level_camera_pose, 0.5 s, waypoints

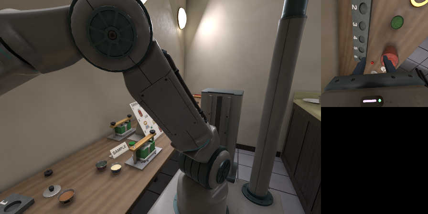R -457 293 185, -30 95 -10, 95 30 1, 51. Base. Camera 516, 0 27 96, 100 1 0
R386573296470595490595530501051 B500500500

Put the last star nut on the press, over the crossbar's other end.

R378588338483598491593519532051
